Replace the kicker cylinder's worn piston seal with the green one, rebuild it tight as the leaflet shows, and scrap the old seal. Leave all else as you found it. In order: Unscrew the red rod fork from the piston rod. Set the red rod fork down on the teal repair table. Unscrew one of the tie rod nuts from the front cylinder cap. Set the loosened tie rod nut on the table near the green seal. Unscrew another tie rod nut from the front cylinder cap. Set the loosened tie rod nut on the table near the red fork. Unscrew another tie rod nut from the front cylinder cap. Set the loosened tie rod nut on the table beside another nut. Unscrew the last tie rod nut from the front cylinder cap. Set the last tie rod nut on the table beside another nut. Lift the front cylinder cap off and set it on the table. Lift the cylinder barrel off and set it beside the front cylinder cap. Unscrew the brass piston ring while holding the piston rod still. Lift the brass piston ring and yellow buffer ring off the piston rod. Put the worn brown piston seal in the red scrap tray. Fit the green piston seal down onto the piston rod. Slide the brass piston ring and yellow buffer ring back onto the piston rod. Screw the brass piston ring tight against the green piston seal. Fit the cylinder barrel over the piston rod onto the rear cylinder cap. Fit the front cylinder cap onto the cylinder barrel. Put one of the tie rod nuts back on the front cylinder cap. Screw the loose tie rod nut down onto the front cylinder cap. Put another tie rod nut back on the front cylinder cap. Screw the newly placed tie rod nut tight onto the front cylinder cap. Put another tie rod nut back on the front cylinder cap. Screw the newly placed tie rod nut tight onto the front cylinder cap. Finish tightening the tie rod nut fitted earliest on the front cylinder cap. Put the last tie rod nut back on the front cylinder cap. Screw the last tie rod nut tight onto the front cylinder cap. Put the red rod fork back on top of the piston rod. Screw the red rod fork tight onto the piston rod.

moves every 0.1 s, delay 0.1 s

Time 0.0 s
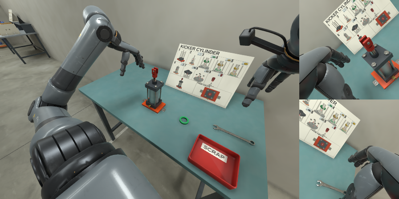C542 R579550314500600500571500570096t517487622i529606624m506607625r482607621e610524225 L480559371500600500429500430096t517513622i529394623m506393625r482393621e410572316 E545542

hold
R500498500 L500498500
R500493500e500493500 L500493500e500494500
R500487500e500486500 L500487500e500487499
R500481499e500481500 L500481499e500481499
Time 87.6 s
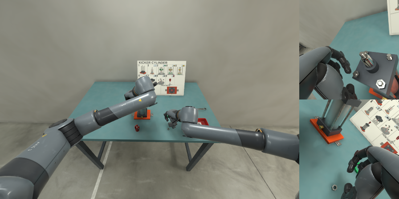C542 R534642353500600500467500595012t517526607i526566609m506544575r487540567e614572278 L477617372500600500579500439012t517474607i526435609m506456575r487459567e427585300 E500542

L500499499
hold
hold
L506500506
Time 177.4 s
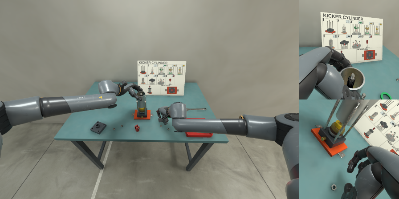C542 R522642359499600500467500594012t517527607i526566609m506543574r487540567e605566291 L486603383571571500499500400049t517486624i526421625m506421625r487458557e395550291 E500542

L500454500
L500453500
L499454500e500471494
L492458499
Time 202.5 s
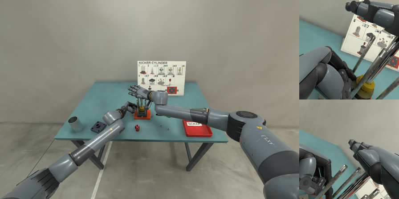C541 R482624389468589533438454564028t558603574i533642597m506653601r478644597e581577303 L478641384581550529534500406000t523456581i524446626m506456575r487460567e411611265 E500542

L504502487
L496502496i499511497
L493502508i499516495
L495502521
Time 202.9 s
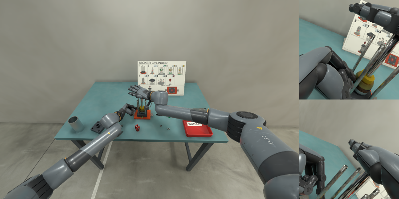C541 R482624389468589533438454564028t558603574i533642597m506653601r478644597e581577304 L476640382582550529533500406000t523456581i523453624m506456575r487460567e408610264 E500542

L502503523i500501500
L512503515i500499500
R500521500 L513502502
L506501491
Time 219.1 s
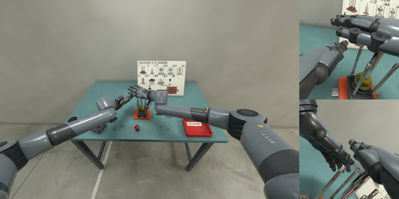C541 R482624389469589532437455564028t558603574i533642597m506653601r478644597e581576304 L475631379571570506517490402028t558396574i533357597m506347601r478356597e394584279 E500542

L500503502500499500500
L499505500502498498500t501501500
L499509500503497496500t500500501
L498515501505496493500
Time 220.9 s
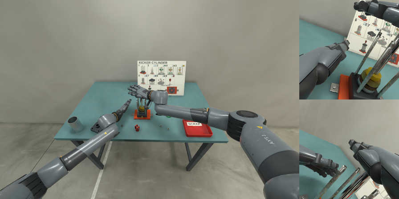C541 R482624389469589533437455563028t558603574i533642597m506653601r478644597e581577303 L474642380582551527530502405028t558397574i533357597m506347602r478356597e405608263 E500542

hold
hold
R501509501 L496496503
R501511500 L492491506500499499500
R500513500 L488486508499498499500
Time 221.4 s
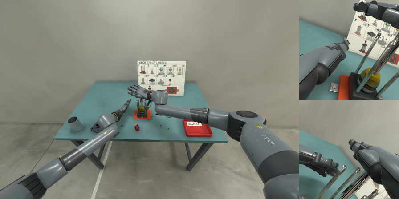C541 R482624389468589533437454563028t558603574i533642597m506653601r478644597e581577303 L472641380582551527530502405028t558397574i533357597m506347602r478356597e403607263 E500542

R500515500 L486484508
R500517500 L487485508499499500500
R500519500 L491490507499499499500
L495496505
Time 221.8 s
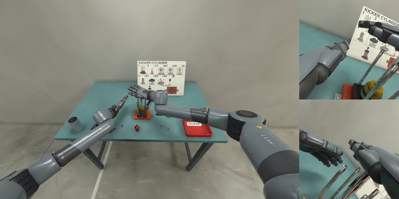C541 R482624389469589532437455564028t558603574i533642597m506653601r478644597e581576304 L467634383582550529533501405028t558397574i533357597m506347602r478356597e399602265 E500542

R500519500
hold
hold
hold
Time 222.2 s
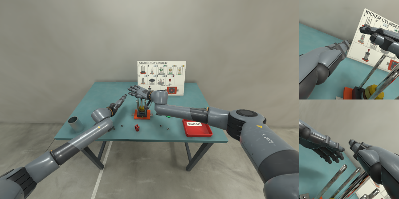C541 R482624389469590532437456564028t558603574i533642597m506653601r478644597e581576304 L466633384582550529533500406028t558397574i533357597m506347602r478356597e399601266 E500542

hold
L499503504
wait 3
Lt500500501i500502502
Lt502506506i498518517m500515513r501505505
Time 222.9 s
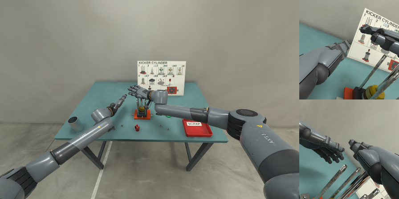C541 R482624389469590532437456564028t558603574i533642597m506653601r478644597e581576304 L466633384582550529533500406028t558397574i533358597m506347602r478356597e399601266 E500542

Lt499518512i495549530m500558524r503532520
Lt489532513i492580526m500596500r508581513
Lt476542507i492577510m500589465r508595473
Lt470541497i495549498m500550451r505567454
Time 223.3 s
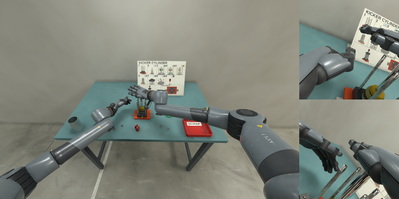C541 R482624389469590532437456564028t558603574i533642597m506653601r478644597e581576304 L466633384582550529533500406000t548426587i525432628m506442607r486436610e399601266 E500542

Lt478528495
Lt488515496i500505498m500501489r500504486
Lt491508497i500497500m500500497r500501493
L502505503t492505497r500500494
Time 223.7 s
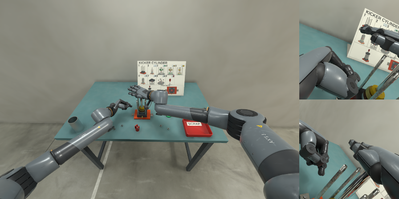C541 R482624389469590532437456564028t558603574i533642597m506653601r478644597e581576304 L466633384582550529533500406000t535450587i522466617m506456576r487460571e399601266 E500542

L508511503t492506496i501490504
L513517502t493505495i501487506
L514518502t493507495i501485507
L511515502t494506496
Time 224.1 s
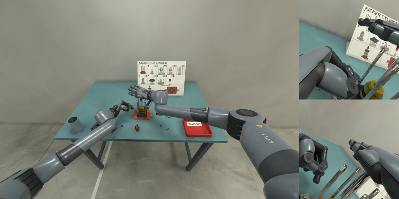C541 R482624389469590532437456564028t558603574i533642597m506653601r478644597e581576304 L471638384582550529533500406000t535451587i522471613m506456575r487460567e404606266 E500542

L505509503t494507496i502480510
Li501482510
Lt495507495i502479511
Lt495508496
L502503504t495508495i501482509
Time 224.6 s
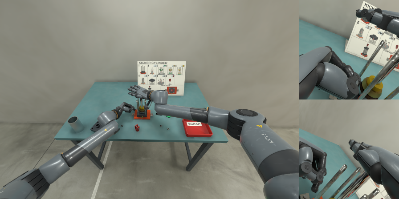C541 R482624389469590532437456564028t558603574i533642597m506653601r478644597e581576304 L472640384582550529533500406000t536452586i522470614m506456575r487460567e405607266 E500542

L509503509500500501500t496508496
L515502512t496508495
L519502509t495508496i502479510e514505508
L516502502e510506501
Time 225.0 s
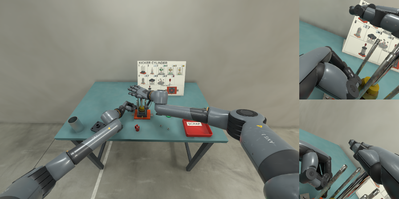C541 R482624389469590532437456564028t558603574i533642597m506653601r478644597e581576304 L478640387582550529533501406000t532459582i523454622m506456575r487460567e410609269 E500542

L508502493t498501498e503507492
L505502486t497501499i500499501e500508486
R501519500 L507502482500500500500t496500499e500509483
L505502485t496499499e499507485
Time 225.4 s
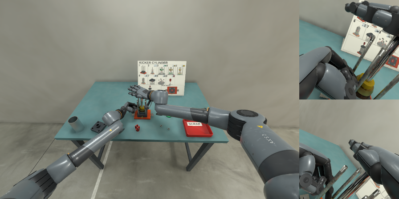C541 R483624389469589532437455564028t558603574i533642597m506653601r478644597e582576304 L479640382581551529534500406000t529459581i525440627m506456575r487460567e410611265 E500542

L497502494e494499493
L492502506t498499499i499514496
L494503519i499513496
L500502524t499500499i499507498
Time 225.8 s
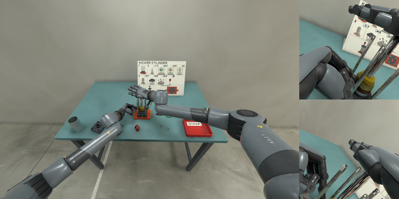C541 R482624389469590532437456564028t558603574i533642597m506653601r478644597e581576304 L476640384582550529533501406000t525457581i524451624m506456575r487460567e408609266 E500542

L511502516t499499499i500503499
R500519501 L514502503i500503499
L507502492t499499500i500500501
R499519500 L505502485t499499500
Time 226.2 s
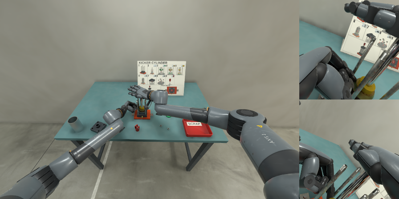C541 R482624389469590532437456564028t558603574i533642597m506653601r478644597e581576304 L479640386581550529534501406000t524456581i524448625m506456575r487460567e411610268 E500542

R500519500 L507502483
L505502486
L499503494i499510497
L494503506i499510497
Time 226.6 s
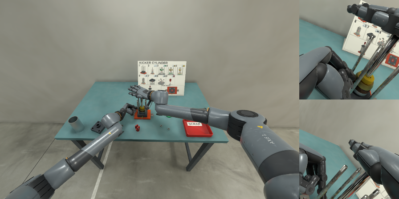C541 R483624389469589532437455564028t558603574i533642597m506653601r478644597e582576304 L478640380581550530534500406000t524456581i524451624m506456575r487460567e409611263 E500542

R500519501 L495503520i499507498
L500502524i500502499
R500519501 L509502515i500499500
R500519500 L514502503i500499500
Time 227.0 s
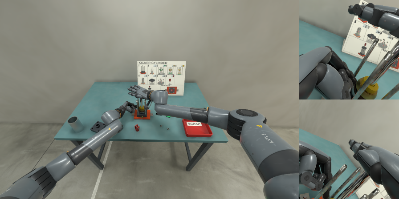C541 R482624389469590532437456564028t558603574i533642597m506653601r478644597e581576304 L478640387582550529533500406000t524456581i523455623m506456575r487460567e410609269 E500542

L508502493
L505502486i500502499
L506502483i500504499
L504503485
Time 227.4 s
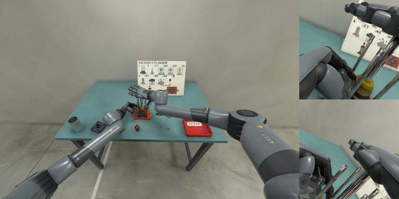C541 R482624389469590532437455564028t558603574i533642597m506653601r478644597e581576304 L479640382581550530534501406000t524456581i525439627m506456575r487460567e410611264 E500542

R500519500 L495503493i499515496
L486503502
L478503510i499515495
R500519501 L476502513i499507498
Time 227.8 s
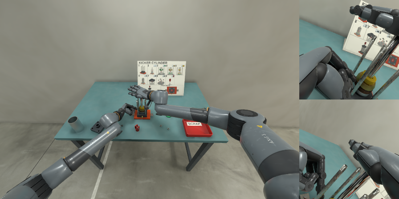C541 R482624389469590532437456564028t558603574i533642597m506653601r478644597e581576304 L473640382581550529533501406000t524456581i523453624m506456575r487460567e406609264 E500542

L484502509i500502499
L494502504
R500519500
Li500499501
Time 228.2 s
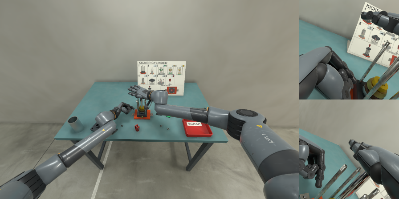C541 R482624389469590532437456564028t558603574i533642597m506653601r478644597e581576304 L469640384582550529533501406000t524456581i523455623m506456575r487460567e403606265 E500542

hold
Li500498501
Lt500500505i501493502
Lt498504522i502476505
Lt496525540i504458503
Lt494548537i504455500
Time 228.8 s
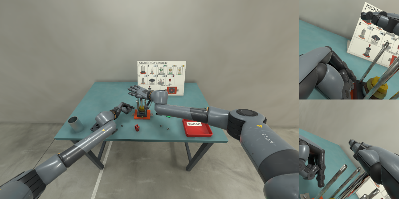C541 R482624389469590532437456564028t558603574i533642597m506653601r478644597e581575304 L469640384582550529533501406000t523457594i525440627m506456575r487460567e403606265 E500542

Lt496550520i504463495
Lt498534502
Lt499516497
hold
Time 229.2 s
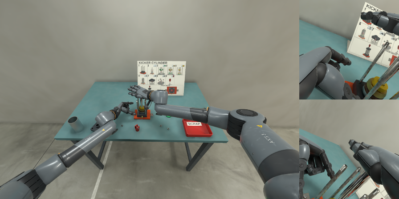C541 R482624389469590532437456564028t558603574i533642597m506653601r478644597e581576304 L469640384582550529533501406064t518508623i529399625m506456575r487460567e403606265 E500542

hold
hold
L502499503498501502500t500489502i500503500e493491507
L504495503496503504500i499509500e488482513
L506490503494505507500t500489501i499510500e484472520
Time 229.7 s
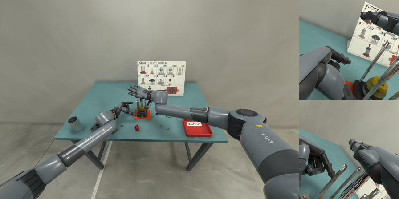C541 R482624389469590532437456564028t558603574i533642597m506653601r478644597e581575304 L470639384581552527532500405062t517507623i528401626m506456575r487460567e401602268 E500542

L507487503492506509500t500490500
L507485503491506510500t500497500i500501499
L507486503491506509500t500496500i500503500
L505490503493505507500i500502500
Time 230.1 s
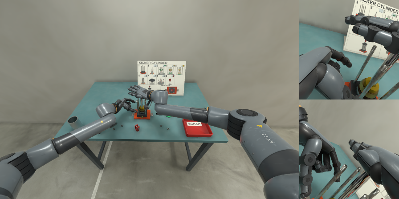C541 R482624389469590532437456564028t558603574i533642597m506653601r478644597e581575304 L473633383575564514525493403049t517498624i528409625m506456575r487460567e395587278 E500542

L503494503495503505500t500493500i500506500m500500498r500500499
L502497502497502503500t500501500i500499500m500501500r500500501
L500500503t500496500i500504500m500500499r500500499
Lt500501500i500499500m500500501r500500501
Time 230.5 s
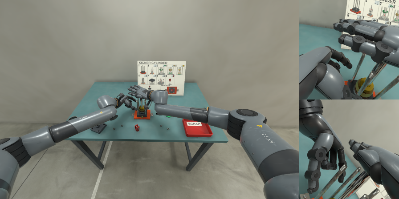C541 R482624389469590532437456564028t558603574i533642597m506653601r478644597e581575304 L475630383572569507521489403044t517494624i527412625m506456575r487460567e395582282 E500542

hold
L501503503t500501500i500500499
L506508503t500498500i500504500m500500499r500500499
L513513503t499500500i500501500m500501500r500500499
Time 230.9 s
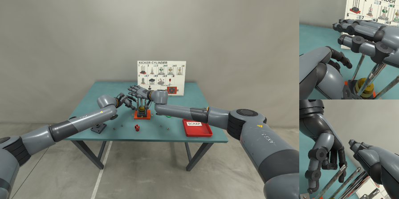C541 R482624389469590532437456564028t558603574i533642597m506653601r478644597e581575304 L476631383572569507521489403042t517494624i527414625m506456575r487460567e396583282 E500542

L518518503m500501500
L520520503t500501500m500500501
L517518503r500500501
L511514503
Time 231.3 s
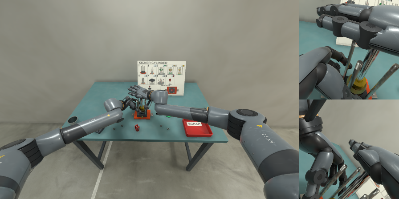C541 R482624389469590532437456564028t558603574i533642597m506653601r478644597e581575304 L484637384572569507521488403042t517494624i527414625m506456575r487460566e402590284 E500542

L505508503
L502504502
hold
hold
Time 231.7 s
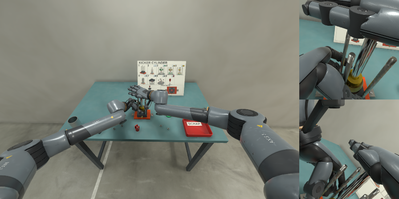C541 R482624389469590532437456564028t558603574i533642597m506653601r478644597e581575304 L485639384572569507521488403042t517494624i527414625m506456576r487460567e403591284 E500542

Li500503500
Lt500497500i500505500
hold
Li500505500
Lt500498500i500505500
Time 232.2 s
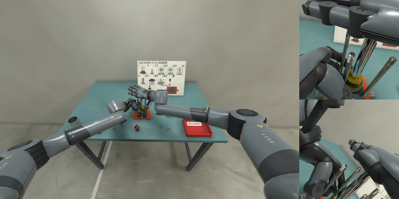C541 R482624389469590532437456564028t558603574i533642597m506653601r478644597e581575304 L485639384572569507521488403037t517492624i527419625m506456576r487460567e403591284 E500542

Lt500498500i500505500
Lt500498500i500500499
Lt500497500i500499500
Lt500497500
Lt500496500
Lt500496500
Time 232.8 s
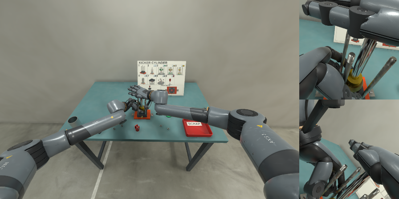C541 R482624389469590532437456564028t558603574i533642597m506653601r478644597e581575304 L485639384572569507521488403033t517488624i526421625m506456576r487460567e403591284 E500542

Lt500496500
Lt500496500
Lt500496500
Lt500496500
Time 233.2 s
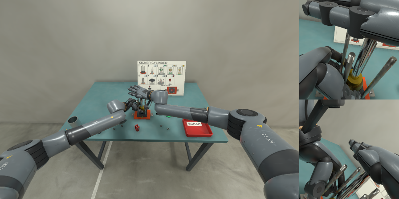C541 R482624389469590532437456564028t558603574i533642597m506653601r478644597e581575304 L485639384572569507521488403028t517483624i526421625m506456575r487460567e403591284 E500542

Lt500499500i500503500m500500499
Lt500495499i499507499m500500498r500500498
Lt500490498i499511498m500500497r500500497
Lt501487497i499512498m500500497
Lt501486497i499512498m500500497r500500497
Lt501486498m500500497r500500497
Lm500500497r500500497
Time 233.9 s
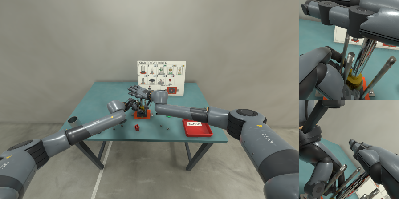C541 R482624389469590532437456564028t558603574i533642597m506653601r478644597e581575304 L485639384572569507521488403025t516481623i526424624m506456571r487460563e403591284 E500542

Lm500500497r500500497
hold
Lm500500497r500500497
hold
L499500503
L499499503t502487498m500500497r500499499
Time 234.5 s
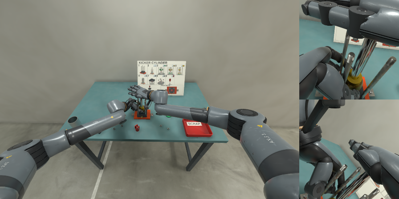C541 R482624389469590532437456564028t558603574i533642597m506653601r478644597e581575304 L485639384572569507521488403025t516481623i526424624m506456566r487460558e403591284 E500542

L499497503
L499495503
Lm500499499r500499499
hold
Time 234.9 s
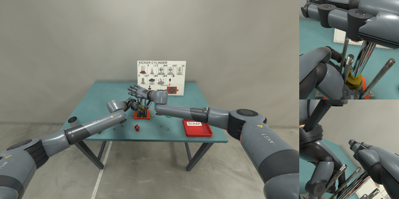C541 R482624389469590532437456564028t558603574i533642597m506653601r478644597e581575304 L485638384572570507521488403024t515481624i526425624m506456563r487459557e403590284 E500542

hold
Lt503486498i499510499r500499499
Lt502489498i499508499r500499500
Lt501496500i500502500
L499502502t500501500i500499500r500501501
Lt500501500i500499500r500501500
Lt500502500i500498500
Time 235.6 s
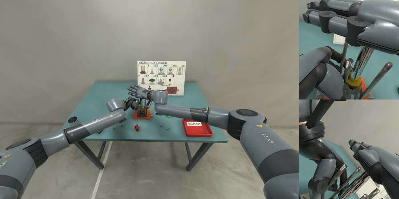C541 R482624389469590532437456564028t558603574i533642597m506653601r478644597e581575304 L485637384572570507521488403025t516482624i526425624m506455563r487458557e403590284 E500542

Lt500502500i500498500
Lt500507500i501494500m500501502r500500502
Lt500511500i501488500m500501506r500501505
Li501488500r500502506
Li500494501m500500506r500501506
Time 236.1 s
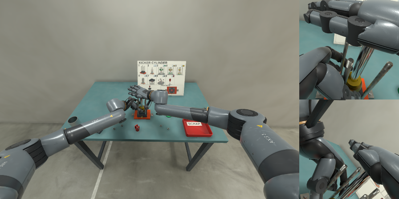C541 R482624389469590532437456564028t558603574i533642597m506653601r478644597e581575304 L485637384572569507521488403037t516490624i527416625m506456567r487459560e403590284 E500542

Li500500501m500500506r500500505
Li500502500m500500505
Lr500500502
R500519501 Lm500500502
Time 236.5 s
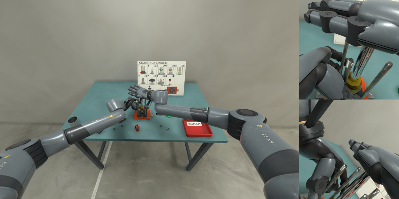C541 R482624389469590532437456564028t558603574i533642597m506653601r478644597e581575304 L485637384572569507521488403042t516494624i527414625m506456574r487460566e403590284 E500542

L500501503m500500501
L496498502
L491494502
L482490501500500499500
L475487501502498497500e482489489
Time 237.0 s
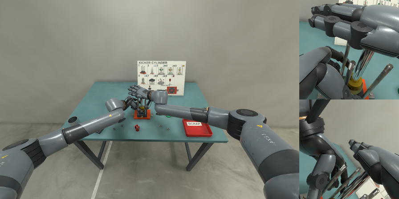C541 R482624389469590532437456564028t558603574i533642597m506653601r478644597e581575304 L483634383572569507521489403042t516494624i527414625m506456575r487460566e400588283 E500542

L470494501507494491500
L470503502511491486500
L474509502511492487500
L482508503508494490500
